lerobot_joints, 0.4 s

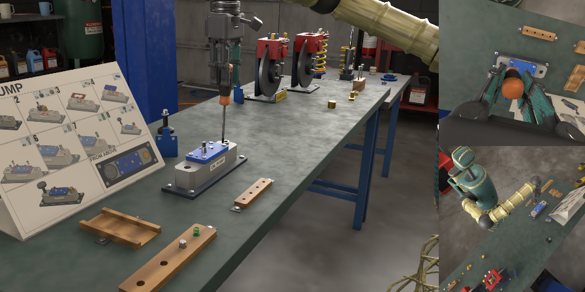R joints 112 14 89 89 111 94 -91, 695 148 246, 1 0 -100, 22 98 0, 31. Torso joints 469. Camera 326 1094 453, 35 -87 -36, -93 -38 0
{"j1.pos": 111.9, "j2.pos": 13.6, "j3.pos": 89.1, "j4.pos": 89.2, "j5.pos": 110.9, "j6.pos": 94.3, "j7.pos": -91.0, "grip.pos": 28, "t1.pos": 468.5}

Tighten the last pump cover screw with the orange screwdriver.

{"j1.pos": 108.9, "j2.pos": 13.6, "j3.pos": 93.0, "j4.pos": 89.2, "j5.pos": 108.2, "j6.pos": 97.6, "j7.pos": -132.6, "grip.pos": 20, "t1.pos": 468.6}
